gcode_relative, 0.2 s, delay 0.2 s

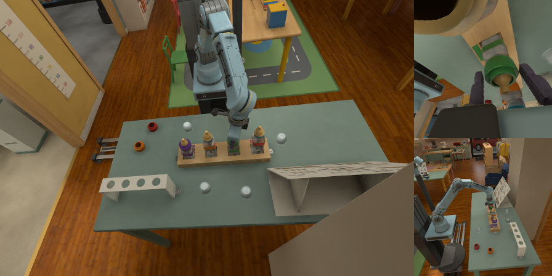R 613 105 128, -4 -13 -99, 97 -25 0, 59. Base. Camera 1086 75 806, -56 -10 -82, 2 99 -13

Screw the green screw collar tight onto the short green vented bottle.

G91 G1 X1.1 Y-9.6 Z0.3 A-0.1 B-0.1 C20.0 S58.6
